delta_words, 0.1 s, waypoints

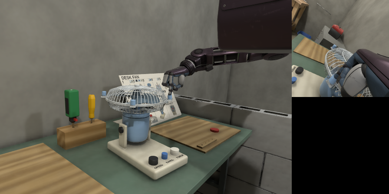R 95 125 722, -26 94 -24, -83 -34 -44, 0, tips 17 37 67, 14 40 104, 5 36 62, -9 34 56, -18 33 50. Base. Camera 363, 1 20 98, 100 -4 0

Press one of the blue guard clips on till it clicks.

R right 2 down 14 tipright 1t500500500i500501501m500500501r500500500l500500500 B500500500
